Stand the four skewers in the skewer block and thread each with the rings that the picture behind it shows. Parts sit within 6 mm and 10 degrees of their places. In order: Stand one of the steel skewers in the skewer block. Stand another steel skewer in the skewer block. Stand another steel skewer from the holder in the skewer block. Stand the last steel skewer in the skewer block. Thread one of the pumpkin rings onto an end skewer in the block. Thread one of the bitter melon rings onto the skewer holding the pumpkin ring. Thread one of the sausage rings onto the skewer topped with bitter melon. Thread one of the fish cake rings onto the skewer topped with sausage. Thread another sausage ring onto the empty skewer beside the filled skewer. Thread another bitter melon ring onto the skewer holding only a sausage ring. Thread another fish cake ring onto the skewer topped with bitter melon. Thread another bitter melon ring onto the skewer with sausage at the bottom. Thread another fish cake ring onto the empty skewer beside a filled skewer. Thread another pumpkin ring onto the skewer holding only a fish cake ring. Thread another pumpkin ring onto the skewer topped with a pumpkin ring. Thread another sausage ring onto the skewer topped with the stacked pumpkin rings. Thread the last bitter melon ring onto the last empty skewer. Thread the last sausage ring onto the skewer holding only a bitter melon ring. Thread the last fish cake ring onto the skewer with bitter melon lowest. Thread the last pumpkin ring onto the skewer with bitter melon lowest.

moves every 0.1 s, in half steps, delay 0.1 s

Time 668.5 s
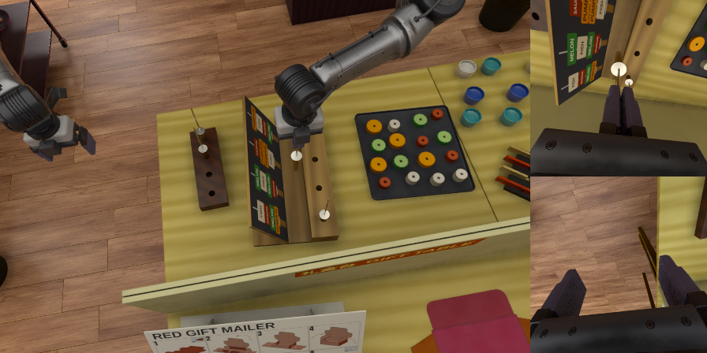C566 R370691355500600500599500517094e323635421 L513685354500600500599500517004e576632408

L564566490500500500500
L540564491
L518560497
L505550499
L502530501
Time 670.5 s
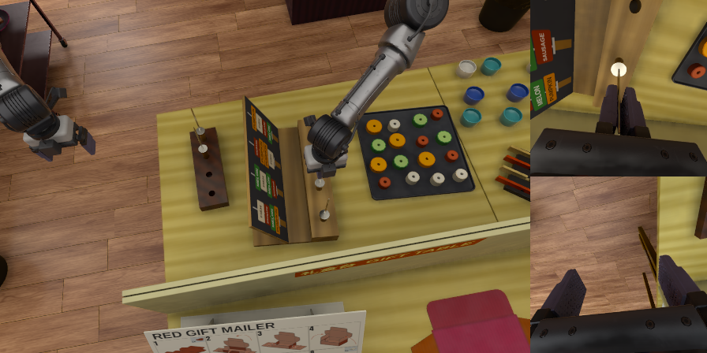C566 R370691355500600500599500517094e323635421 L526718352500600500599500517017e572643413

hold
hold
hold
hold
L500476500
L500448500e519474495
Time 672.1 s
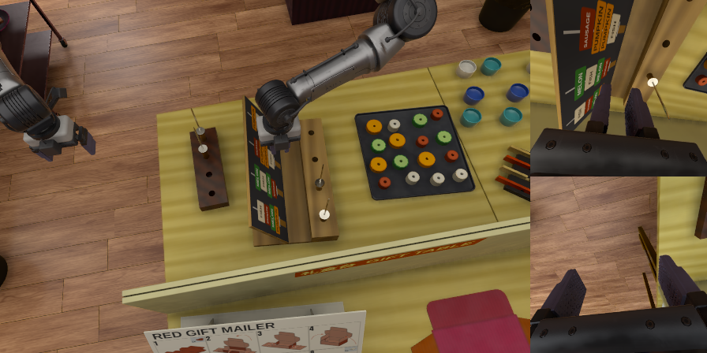C566 R370691355500600500599500517094e323635421 L493701363500600500599500517022e562644406

L402500535e435526480
L402500535
L401500534
L403502533
L403500533
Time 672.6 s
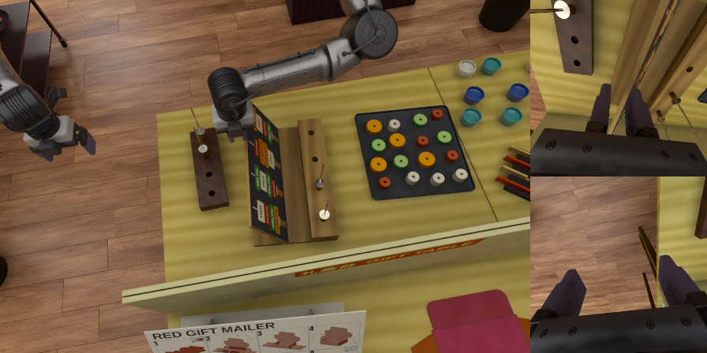C566 R370691355500600500599500517094e323635421 L466701373500600500599500517022e542652401

L403500533
L402502535e416512492
L409508532
L431518522
L457528516
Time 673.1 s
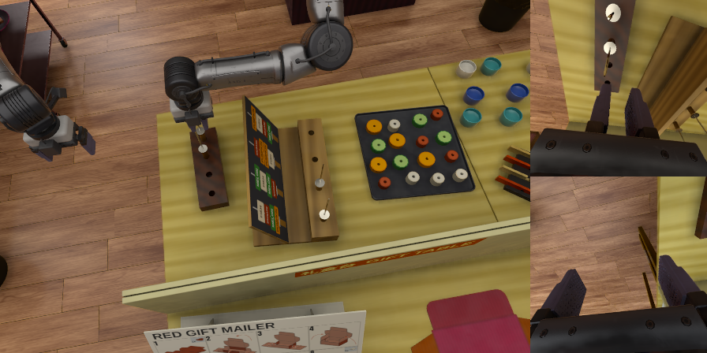C566 R370691355500600500599500517094e323635421 L442703381500600500599500517022e521656400

L481520508
hold
hold
hold
L500516500502500501494
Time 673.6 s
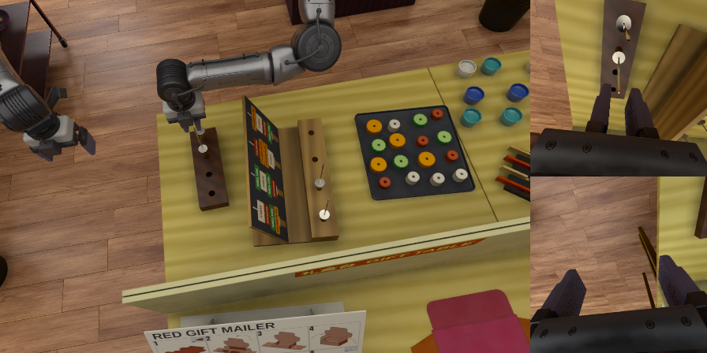C566 R370691355500600500599500517094e323635421 L439706382500600500599500517022e519657401

L500534500
L501546503
L502548501
L500544500
L500536500
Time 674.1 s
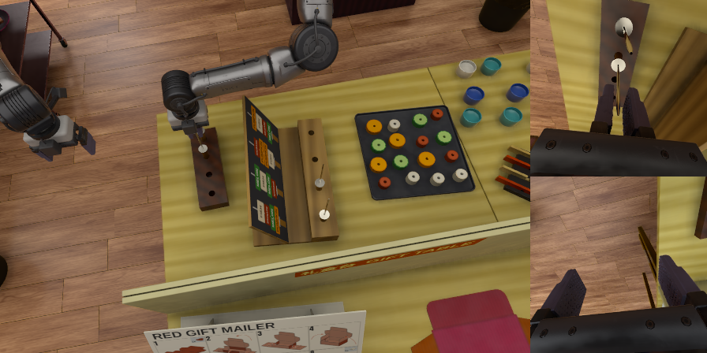C566 R370691355500600500599500517094e323635421 L439717382500600501599500517016e517659405

L500520500
hold
hold
L500500500500500500484
hold
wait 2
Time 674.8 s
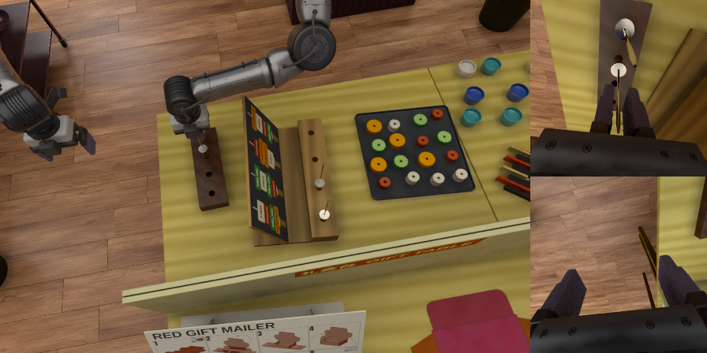C566 R370691355500600500599500517094e323635421 L439719382500600500599500517015e517660405

hold
hold
hold
hold
L500472500e505488487
L501440498e511482478
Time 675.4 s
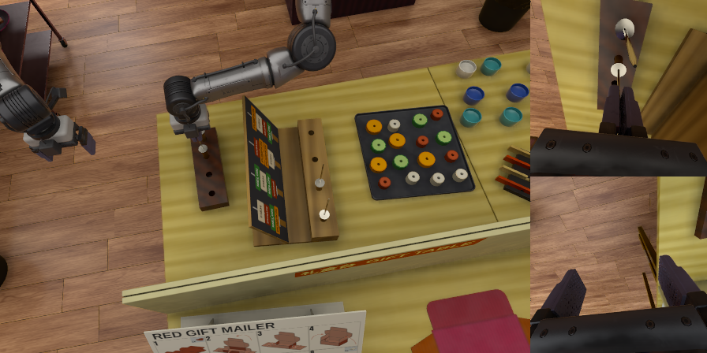C566 R370691355500600500599500517094e323634421 L439719382500600501599500517004e517659405

L504410498e515478474
L507396500e516476473
L513388498e519470469
L523388497
L534392497e533456461
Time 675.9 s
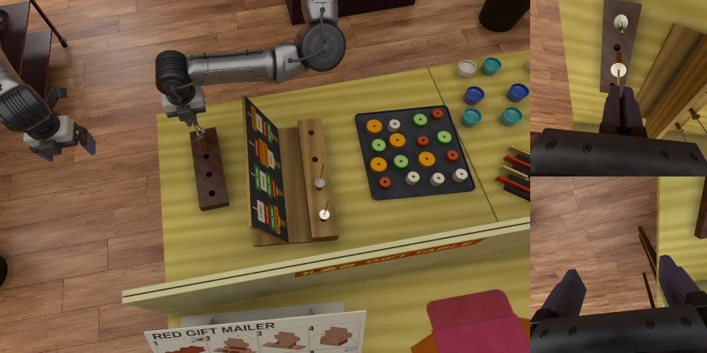C566 R370691355500600500599500517094e323635421 L442693382500600500599500516004e523652397

L544398496e547430444
L561406492e567406440
L576418494e581394446
L590434493e593406469
L600452492e599438499
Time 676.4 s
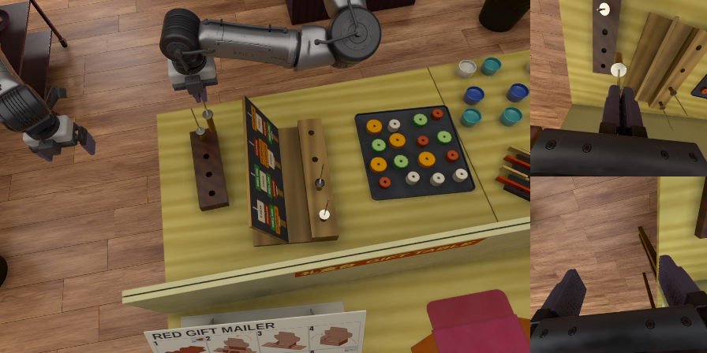C566 R370691355500600500599500517094e323635421 L457668380500600500599500516004e541630385

L607480492e604468525
L609506493e605484542
L606528494
L602546493
L597558493
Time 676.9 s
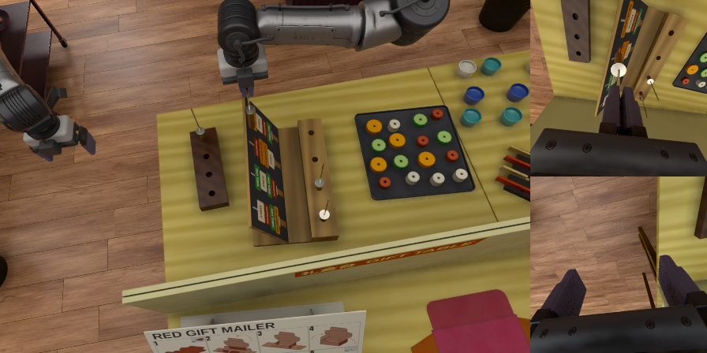C566 R370691355500600500599500517094e323635421 L486668379499600500599500517004e568625397

L593562493
L593564493
L592564495
L590566493
L586566493
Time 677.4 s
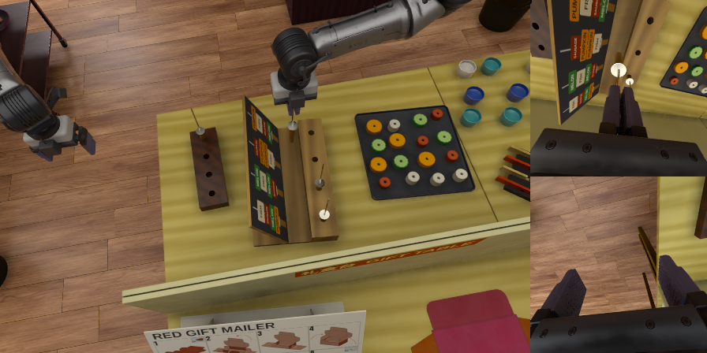C566 R370691355500600500599500517094e323635421 L511685377500600500599500516004e585626414

L563566496
L540564499
L517560499
L507552500
L500530500
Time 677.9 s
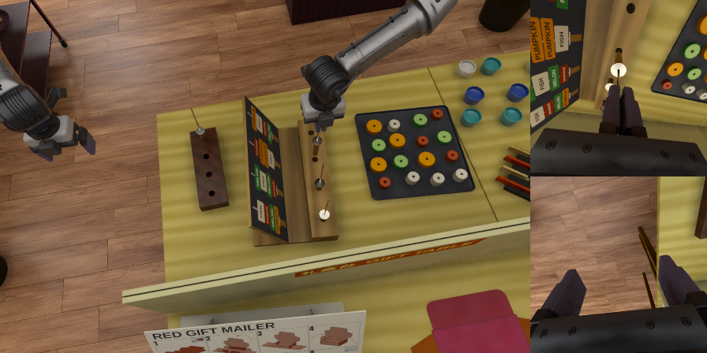C566 R370691355500600500599500517094e323635421 L524702376500600500599500517004e587630421

L500508500
hold
hold
L500508500
L501516498
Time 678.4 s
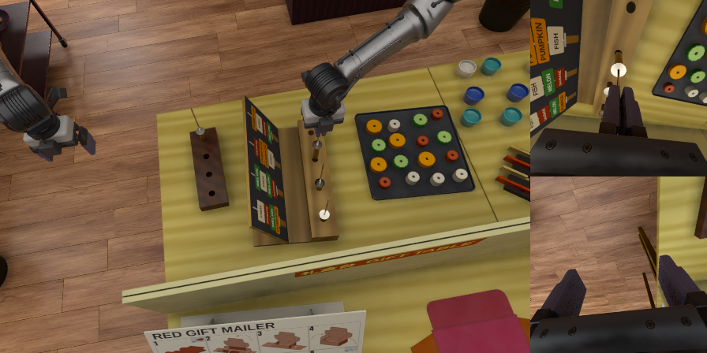C566 R370691355500600500599500517094e323635421 L524705376500600500599500517004e586631421

L501520498
L500520500
L500528500
L500536500
L498540499
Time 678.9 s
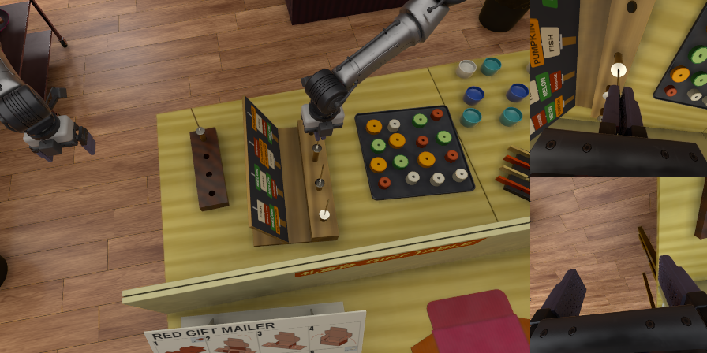C566 R370691355500600500599500517094e323635421 L524712376500600501599500517004e584635421

L500538500498500499514
L500522500
L500508500500500500500
L500500500
hold
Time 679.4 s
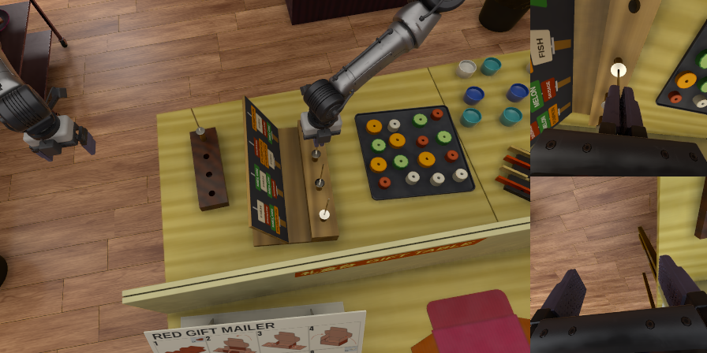C566 R370691355500600500599500517094e323635421 L524718376500600500599500517011e583637421

hold
hold
hold
hold
L500474500
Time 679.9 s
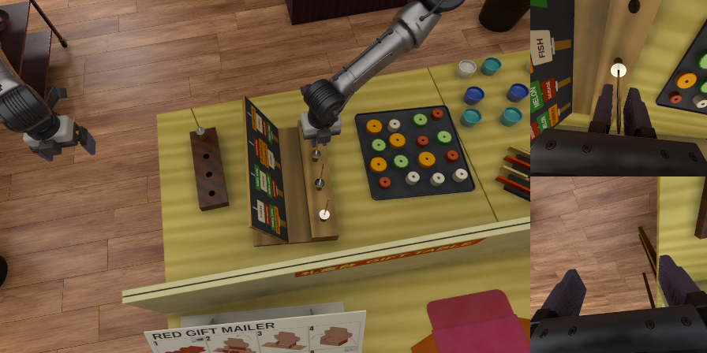C566 R370691355500600500599500517094e323635421 L524718376500600500599500517018e583637421

L500444500
L496418500e520462493
L485410502e519460488
L457424509
L430450519500500500504
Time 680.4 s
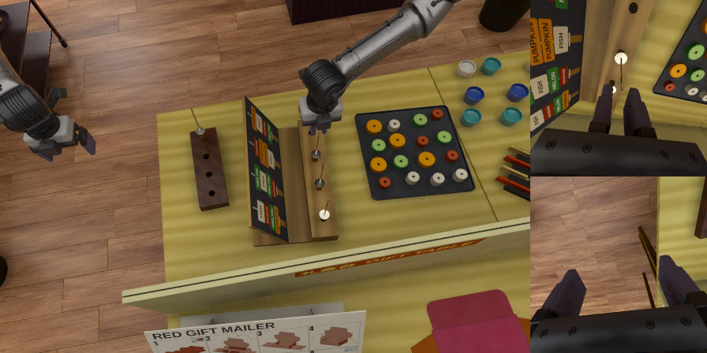C566 R370691355500600500599500517094e323635421 L520699377500600500599500517018e586630419

L408476524
L399492524
L397500524
L396502526e426536456
L396500526
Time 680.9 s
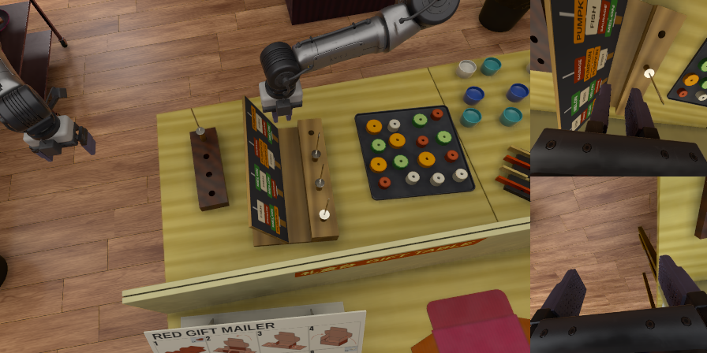C566 R370691355500600500599500517094e323635421 L493696383500600500599500517022e571639408

L394500525
L396500526
L396500526
L397500524e406526474
L397502524e404522477
